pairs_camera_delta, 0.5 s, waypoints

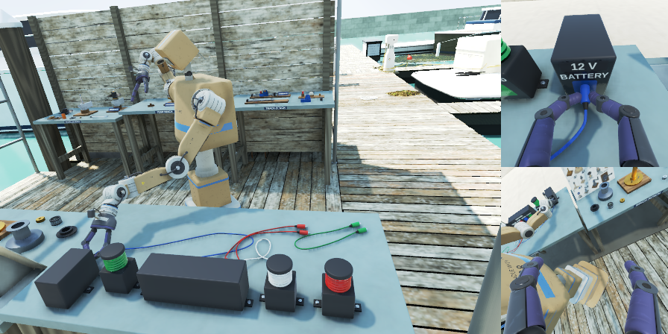R -602 -389 1658, -5 95 -31, -75 17 64, 126, tips 0 -73 146, 0 72 147. L -537 302 1038, -12 86 -49, -98 -1 22, 8, tips 0 14 145, 0 -11 145. Base. Camera 1562, -8 -91 -41

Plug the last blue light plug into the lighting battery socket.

R: position x=-16 y=+13 z=-18 rotation rx=-4.1 ry=+27.3 rz=-16.4 grip=-36 thumb thumb_x=+0 thumb_y=+16 thumb_z=+0 index index_x=+0 index_y=-23 index_z=+0 | L: position x=+1 y=-10 z=-1 rotation rx=-0.2 ry=-0.3 rz=-0.1 grip=+8 thumb thumb_x=+0 thumb_y=+5 thumb_z=+0 index index_x=+0 index_y=-3 index_z=+0 | base forward=+0 left=+0 turn_left=+0.0
